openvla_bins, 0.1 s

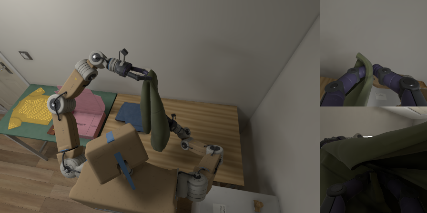R -20 55 1048, -74 -50 -46, -65 35 67, 0, tips 0 -6 147, 0 7 148. L -49 -126 775, 94 34 -6, -24 51 -82, 0, tips 0 4 147, 0 -11 147. Base. Camera 2144, -5 -60 -80

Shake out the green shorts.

134 128 127 132 133 128 0 128 128 128 128 128 128 127 129 129 128 128 128 0 128 128 128 128 128 128 128 128 128
